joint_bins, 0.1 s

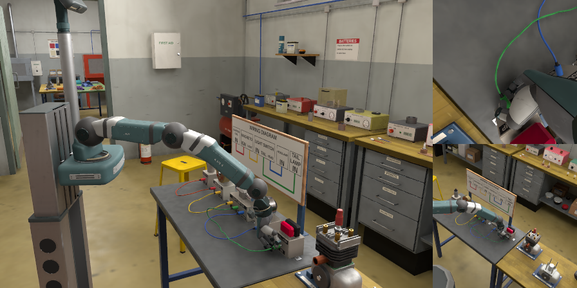R joints 15 84 44 36 -141, 758 -220 808, 56 -54 -63, -28 59 -76, 2, tips 19 34 106, 18 57 108, 7 46 62. Torso joints 728. Base. Camera 479 -1338 1521, 5 96 -27, 100 -5 0

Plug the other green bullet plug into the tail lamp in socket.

128 130 124 131 128 0 128 128 128 128 128 128 128 128 128 128 128 128 128
